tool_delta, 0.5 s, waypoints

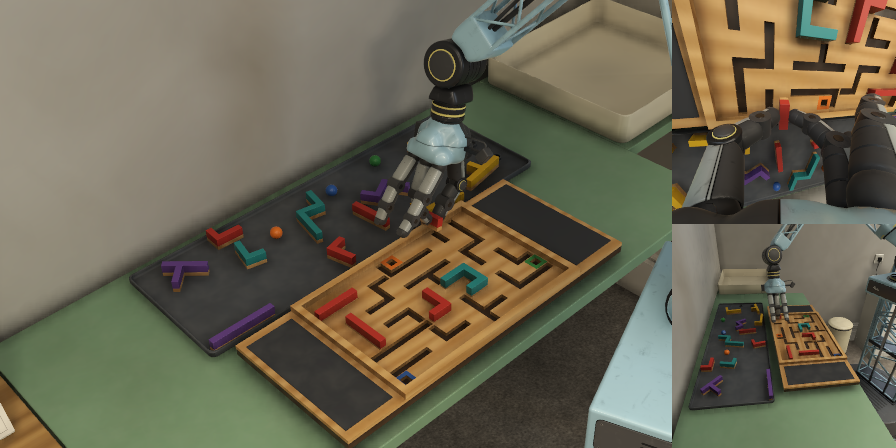R 97 1131 1483, -16 96 -23, -72 -28 -63, 8, tips 0 -17 176, 30 106 172, 0 15 179, -30 101 173. Base. Camera 1231, -4 61 79, 100 7 0

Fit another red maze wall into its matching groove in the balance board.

R505485501500501501492t500507498i500506496m500490496r500500500 B500500500
